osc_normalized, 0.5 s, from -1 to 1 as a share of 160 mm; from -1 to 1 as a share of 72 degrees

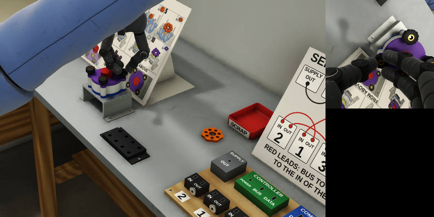R 648 -61 135, 0 1 -100, -62 78 1, 6, tips 0 -15 176, 15 14 177, -15 13 178. Camera -159 -977 832, 60 57 -56, 71 -70 5

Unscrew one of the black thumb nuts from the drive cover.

[0.006, 0.017, 0.001, -0.002, -0.003, 0.733, 1.00, 0.000, 0.014, -0.007, 0.000, -0.006, -0.003, 0.000, -0.003, -0.006]
